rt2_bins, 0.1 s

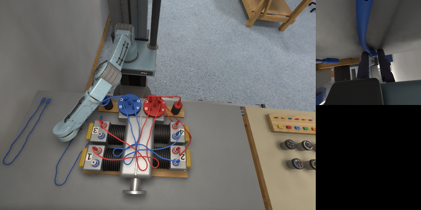R 568 -189 15, -64 4 -77, -7 -100 0, 18. Base. Camera 900 172 883, -47 7 -88, -3 99 10

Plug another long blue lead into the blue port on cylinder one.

0 128 128 128 128 128 128 255 128 128 128
